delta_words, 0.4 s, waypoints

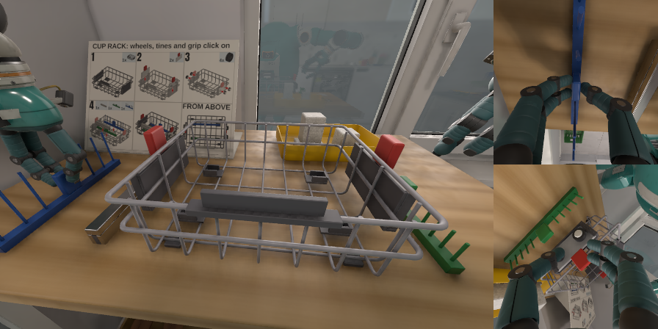R 271 96 216, -61 77 -19, -46 -54 -70, 33, tips 0 -25 145, 12 25 146, -12 25 146. L -328 182 270, 0 100 1, 100 0 -8, 9, tips 0 14 146, 12 -13 147, -12 -12 147. Base. Head -16 31. Camera 230, 0 51 86, 100 0 0

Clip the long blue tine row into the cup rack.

R right 6 up 6 away 32 tipnear 17 cw 27 tipright 9 close 17t500514497i500489498m500489498 L right 0 close 9t500467480i500525487m500527486 B500500500
